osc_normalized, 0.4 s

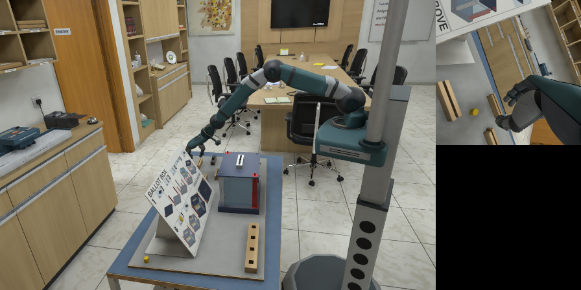R 733 218 138, 23 -24 -94, 75 66 1, 33, tips 15 23 124, 21 71 126, 4 70 125. Base. Camera -136 1274 807, 52 -75 -41, -83 -55 -4

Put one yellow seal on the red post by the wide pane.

[-0.007, 0.003, -0.346, 0.000, 0.000, 0.000, 0.33, 0.000, 0.000, 0.000, 0.000, 0.000, 0.000, 0.000, 0.000, 0.000, 0.000, 0.000, 0.000]
